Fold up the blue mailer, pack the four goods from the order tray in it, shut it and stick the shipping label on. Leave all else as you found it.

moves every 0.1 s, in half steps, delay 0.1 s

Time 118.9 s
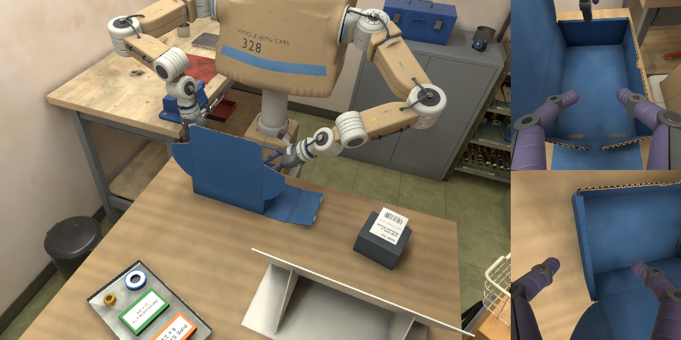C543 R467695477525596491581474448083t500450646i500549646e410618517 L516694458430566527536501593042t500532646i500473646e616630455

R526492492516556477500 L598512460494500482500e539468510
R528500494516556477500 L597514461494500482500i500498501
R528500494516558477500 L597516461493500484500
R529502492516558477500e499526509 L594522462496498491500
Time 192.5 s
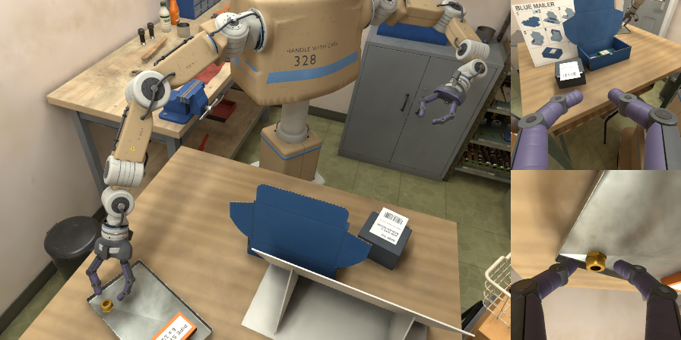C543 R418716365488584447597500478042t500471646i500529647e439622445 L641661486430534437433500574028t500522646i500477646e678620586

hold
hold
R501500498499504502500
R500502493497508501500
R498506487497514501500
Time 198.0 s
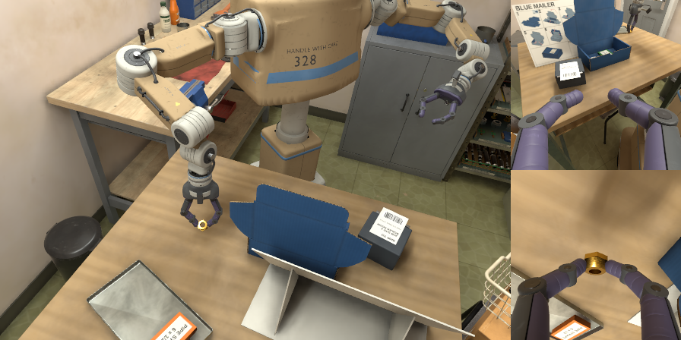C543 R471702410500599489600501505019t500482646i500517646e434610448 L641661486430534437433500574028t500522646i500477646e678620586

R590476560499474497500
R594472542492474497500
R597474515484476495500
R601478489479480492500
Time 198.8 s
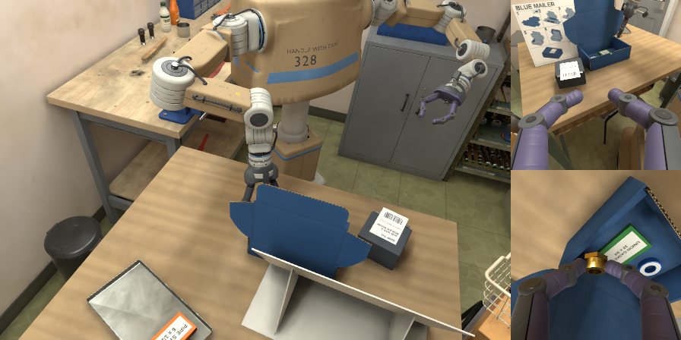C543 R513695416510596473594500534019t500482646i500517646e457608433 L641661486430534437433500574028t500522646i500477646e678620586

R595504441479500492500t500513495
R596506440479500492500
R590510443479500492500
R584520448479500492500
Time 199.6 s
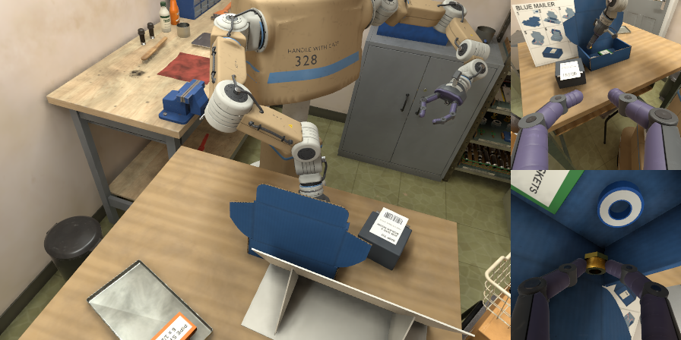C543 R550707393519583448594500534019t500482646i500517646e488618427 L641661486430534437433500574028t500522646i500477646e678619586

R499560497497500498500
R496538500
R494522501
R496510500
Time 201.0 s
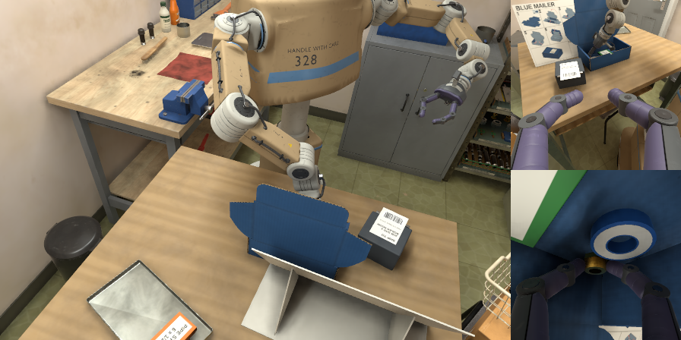C543 R551719392519582446594500534023t500480646i500520646e492627429 L641661486430534437433500574028t500522646i500477646e678619586

hold
Rt500489500i500512500
hold
hold
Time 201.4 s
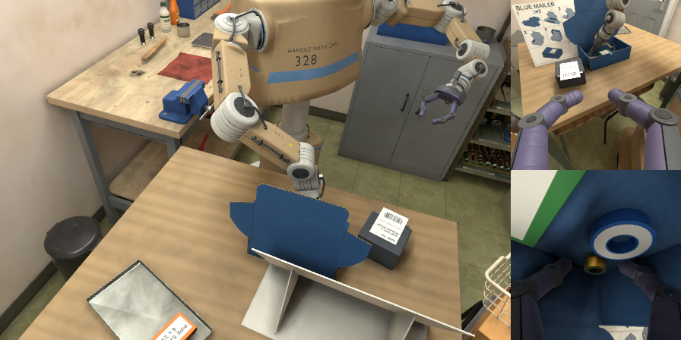C543 R551719392519582446594500534056t500464646i500536647e492627429 L641661486430534437433500574028t500522646i500477646e678619586

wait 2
R496496502
R496490502
R497480501
R496456502
R494432506
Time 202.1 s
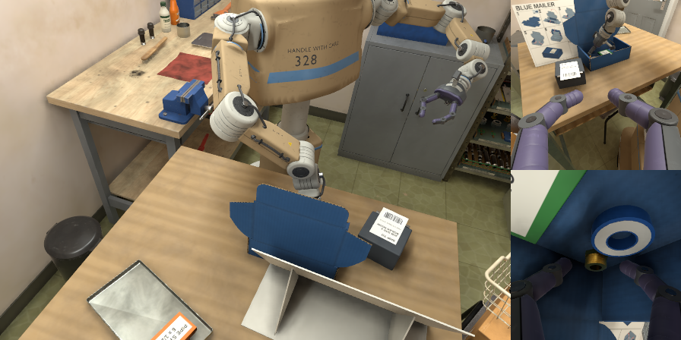C543 R551717392520582446594500534056t500464646i500536647e491626429 L641661486430534437433500574028t500522646i500477646e678619586

R486418519506504501500e494450491
R472416534512510503500
R451434549517514506500
R430460560524518508500
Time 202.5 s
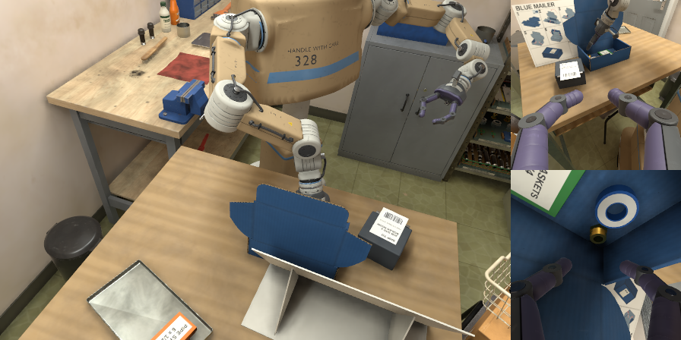C543 R549702396518584449595499531056t500464646i500536647e487617427 L641661486430534437433500574028t500522646i500477646e678619586

R409476563528518508500e460464501
R399488560530518509500e451454500
R391496557530518509500e436458508 Le500504496
R389500554527516505500e422474513
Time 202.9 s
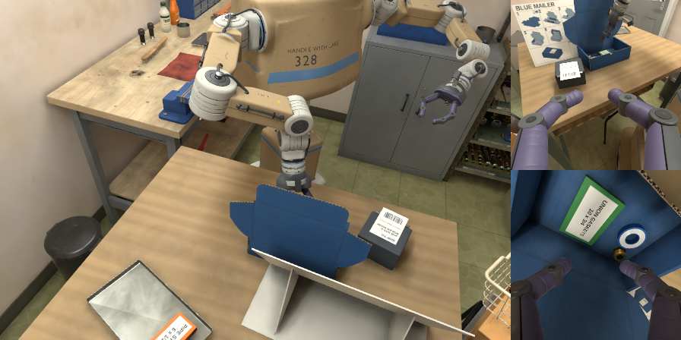C543 R534696408510591461598499521056t500464646i500536647e478609427 L641661486430534437433500574028t500522646i500477646e678620586

R387502550526516504500
R387504545521518504500
R388508541521518504500
R386510533522518502500
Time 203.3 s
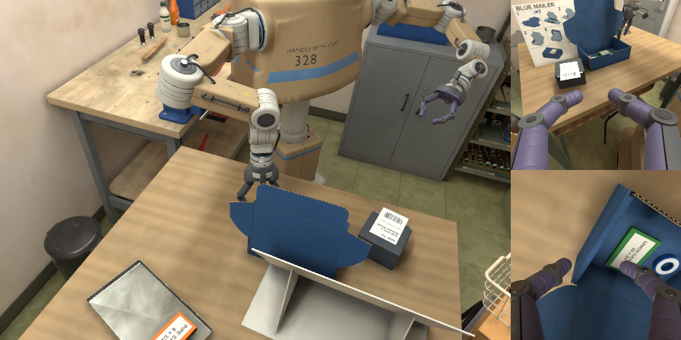C543 R508697420502598479600499507056t500464646i500536647e459606432 L641661486430534437433500574028t500522646i500477646e678620586

R388514513518516502500
R394516493513516501500
R400516468507516500500
R404514445502516501500
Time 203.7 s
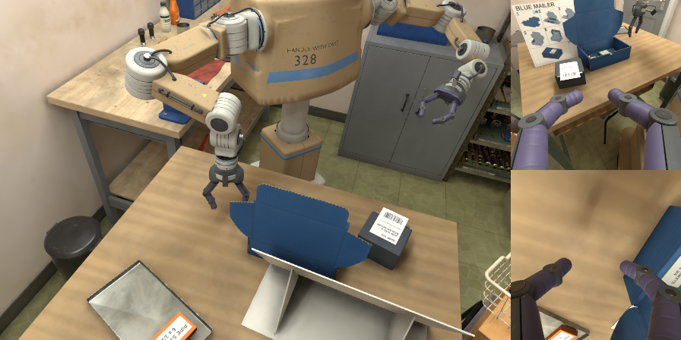C543 R487700424500600490600500497056t500464646i500536647e439608444 L641661486430534437433500574028t500522646i500477646e678620586

R407512433493520503500
R408510429488524504500
R403506428485528505500
R404504431481532507500
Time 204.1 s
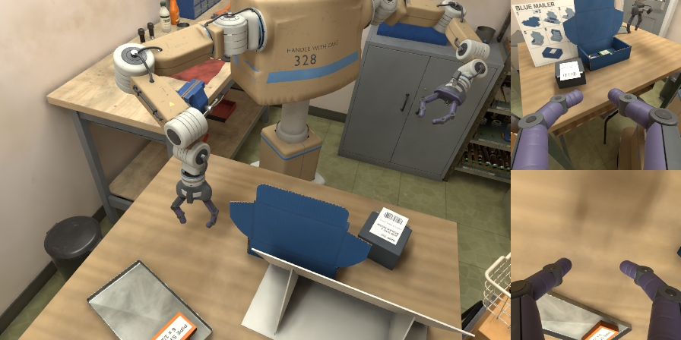C543 R464704410498599490598500480056t500464646i500536647e432610451 L641661486430534437433500574028t500522646i500477646e678620586

R399502435478536510500
R398500441477536511500
R394498446477534514500
R394496451477534514500
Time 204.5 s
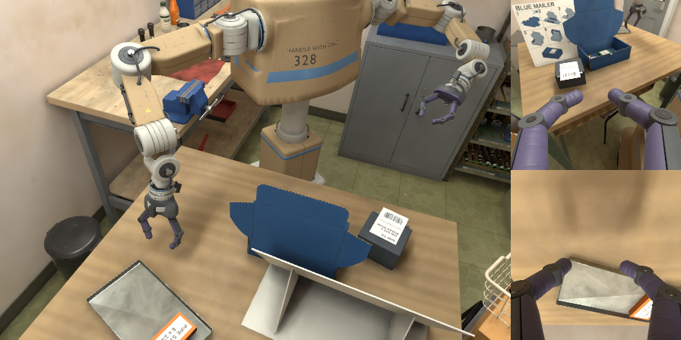C543 R445705397490597480592501460056t500464646i500536647e429611453 L641661486430534437433500574028t500522646i500477646e678620586

R395494453476534516500
R395496456478534517500
R401496458478532517500
R413496462479528515500
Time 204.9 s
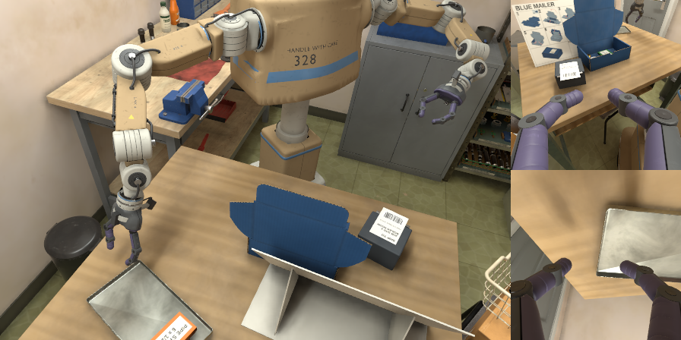C543 R418705385472591469576502435056t500464646i500536647e430612453 L641661486430534437433500574028t500522646i500477646e678620586

R435496472484522511500e522508476
R461496483490514508500
R485494491
hold
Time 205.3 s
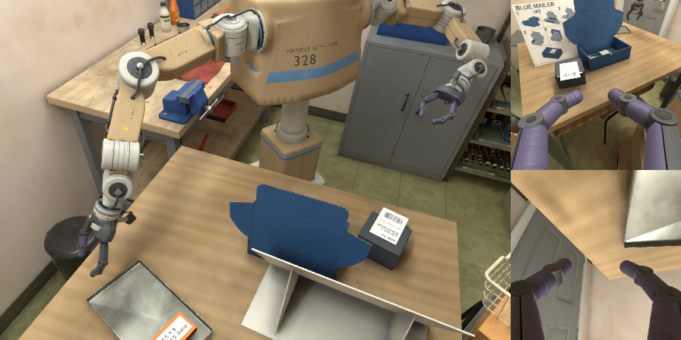C543 R402704378459585465565500424056t500464646i500536647e434614448 L640661485430534437433500574028t500522646i500477646e678620586

hold
hold
hold
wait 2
R501498503
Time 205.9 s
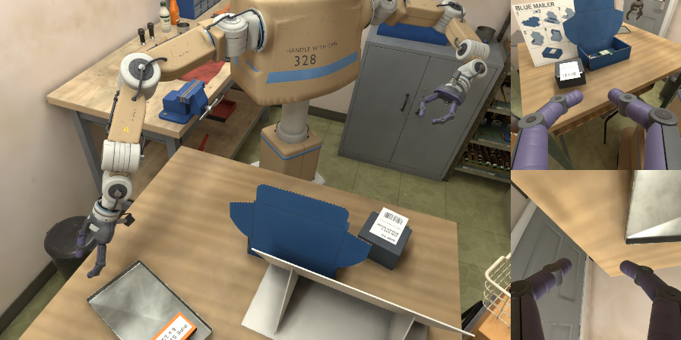C543 R402704378458584465564500423056t500464646i500536647e434614448 L641661486430534437433500574028t500522646i500477646e678620586

hold
hold
hold
B500500504
B500500517
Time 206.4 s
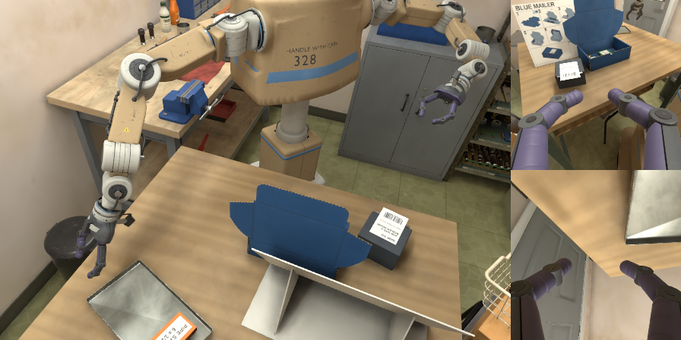C543 R402705378458584465564500423056t500464646i500536647e435614448 L641661486430534437433500574028t500522646i500477646e678620586

B500500534
B501501549
B501501560
B500501565
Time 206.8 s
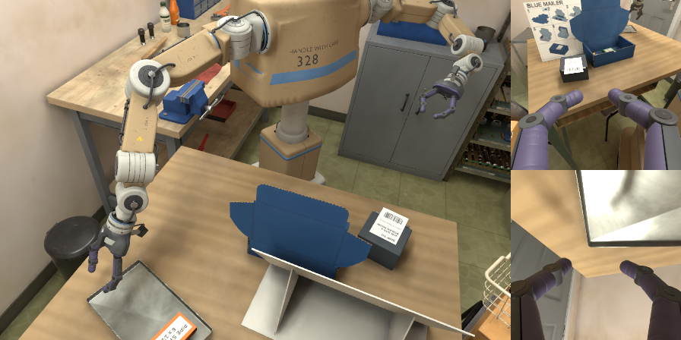C543 R413705368461584462570500428056t500464646i500536647e443614438 L644661492435534432428500569028t500522646i500477646e673620598

B500501562
B501501555
B501500541
B500500525
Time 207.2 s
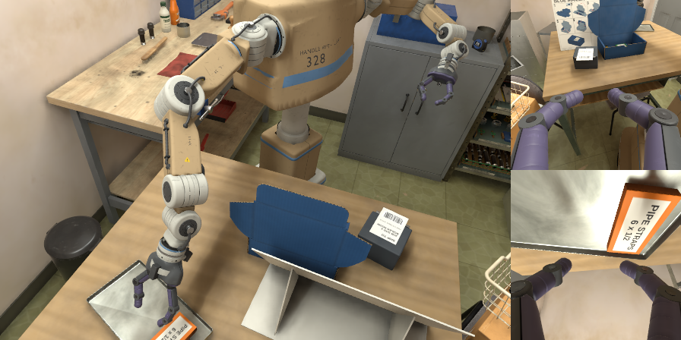C543 R448704347468584456582500442056t500464646i500536647e464614422 L652661512448534422416500555028t500522646i500477646e661620620

hold
hold
R501496503
hold
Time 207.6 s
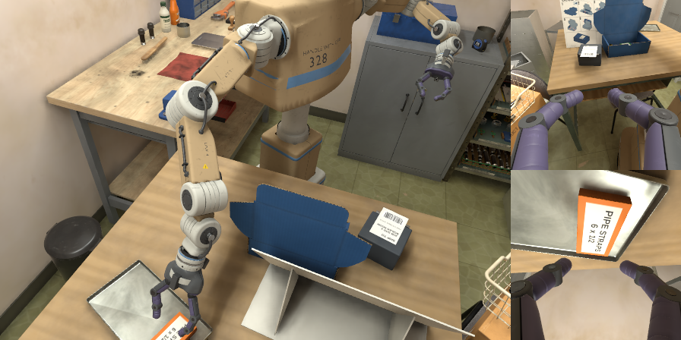C543 R460705342471584454585500447056t500464646i500536647e469614418 L653661518453534418413500550028t500522646i500477646e657620625

hold
hold
hold
R499500502t500495500i500505500
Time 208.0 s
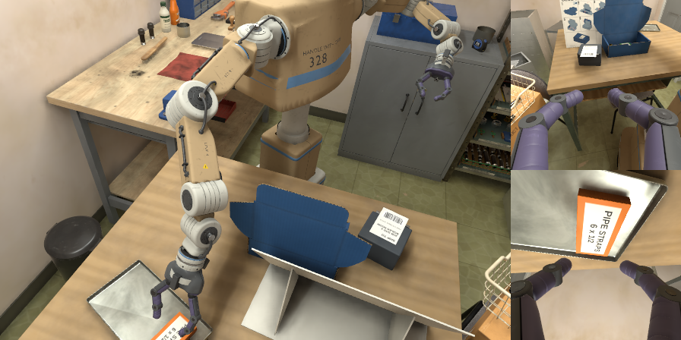C543 R460705342471584454585500447056t500464646i500536647e469614418 L653661518453534419413500550028t500522646i500477646e657620625

R499504502501502498500t500491500i500509500
R499512502504504498500
R497516501504506498500
R498520499502508497500
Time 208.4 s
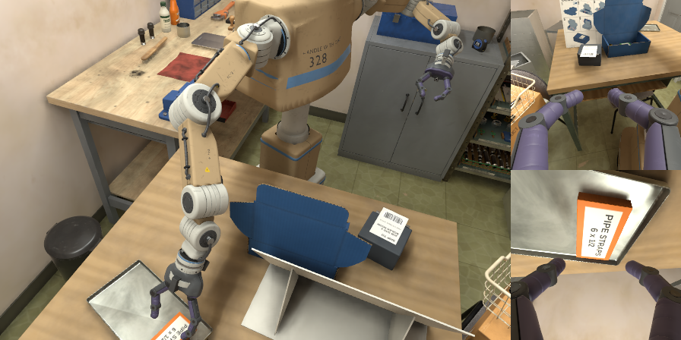C543 R460706342471585455584500446070t500456646i500543647e471615418 L653661518453534419413500550028t500522646i500477646e657620625

R498520499502508497500
R497524501
R499526502503504499500
R499528502
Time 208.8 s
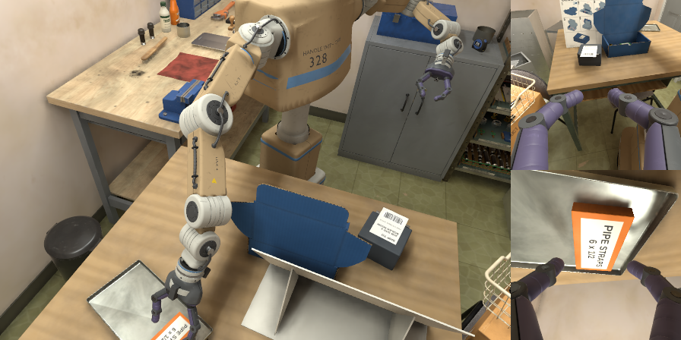C543 R459713341471586459581500442073t500455646i500545647e477620416 L653661518453534419413500550028t500522646i500477646e657620625

R501528503
R501524503
R498514503
hold
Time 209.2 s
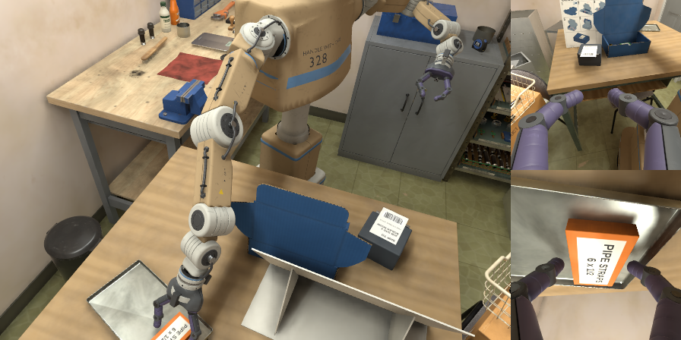C543 R459719341470587460581500441073t500455646i500545647e482626415 L653661518453534419413500550028t500522646i500477646e657620625

R501498503
hold
hold
hold
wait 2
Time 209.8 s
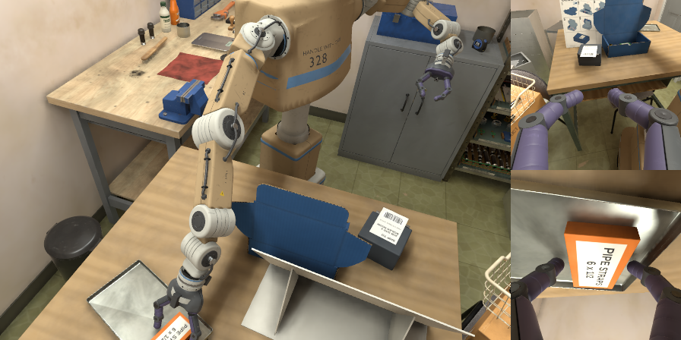C543 R459720341471587460581500441073t500455646i500545647e483628416 L653661518453534419413500550028t500522646i500477646e657620625

R498494503
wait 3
Rt500505500i500495500
hold
Rt500505500i500495500
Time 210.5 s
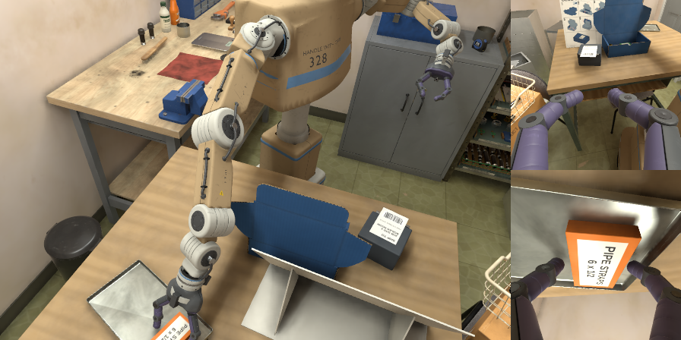C543 R459719341470587460581500441073t500455646i500545647e483627416 L653661518453534419413500550028t500522646i500477646e657620625

Rt500505500i500495500
Rt500505500i500495500
Rt500505500i500495500
Rt500505500i500501500
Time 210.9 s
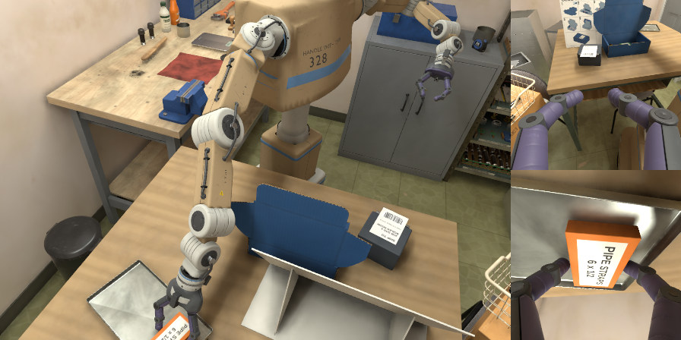C543 R459719341471587460581500441060t500463646i500538647e483627416 L653661518453534419413500550028t500522646i500477646e657620625

Rt500503499i500495499
Rt500510498i500484497
Rt500515497i500473494
Rt500517496i500472493
R500494504t500519496i500472493
R500490504
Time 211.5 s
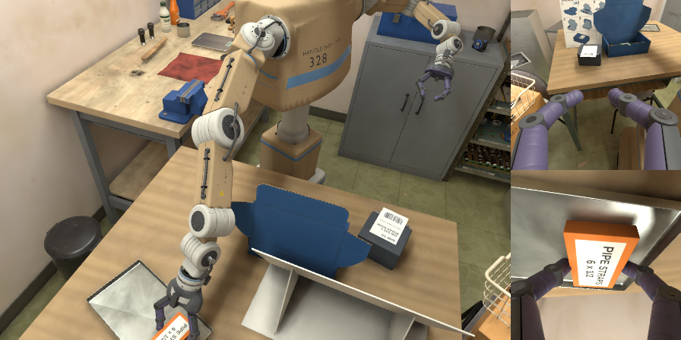C543 R459719341470587460581500441055t500465646i500536646e483627416 L653661518453534419413500550028t500522646i500477646e657620625

R500486504
R503476507
R504462512
R506446518
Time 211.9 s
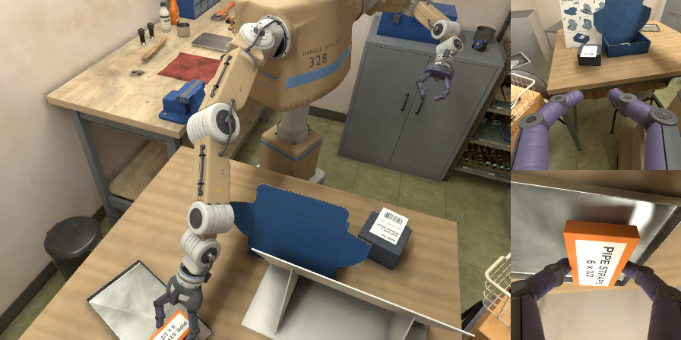C543 R459716341470587460581500441054t500465646i500536646e481625415 L653661518453534419413500550028t500522646i500477646e657620625

R507432523
R506436525
R506454518
R504472509
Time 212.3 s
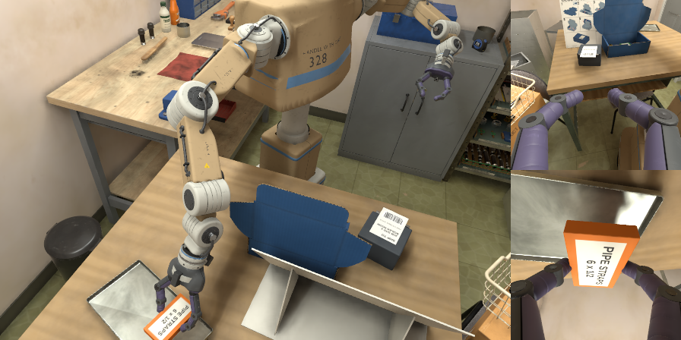C543 R461704345471587459581500441054t500465646i500536646e469614418 L653661518453534419413500550028t500522646i500477646e657620625

hold
hold
hold
R500496504
hold
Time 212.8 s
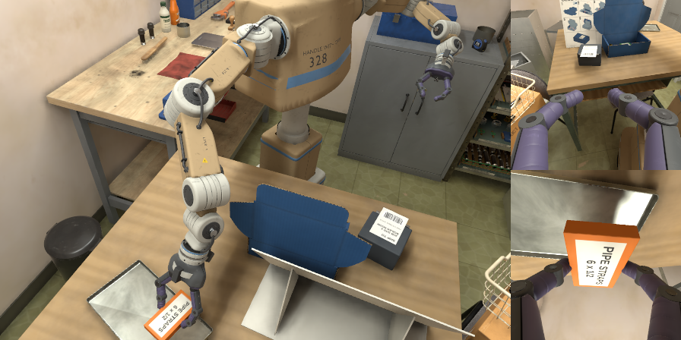C543 R461702346471587460581500441054t500465646i500536646e468613419 L653661518453534419413500550028t500522646i500477646e657620625

hold
B500500496
B500500484
B500500467
B500499452
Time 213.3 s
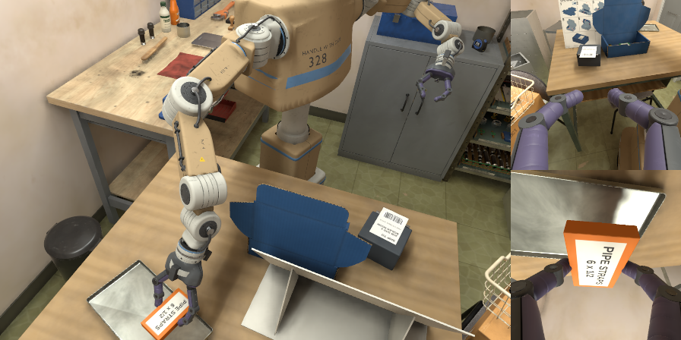C543 R457702348470587460580500439054t500465646i500536646e465613421 L653661516451534420414500552028t500522646i500477646e659620623

B499499441
B499499436
B500499436
B500499440
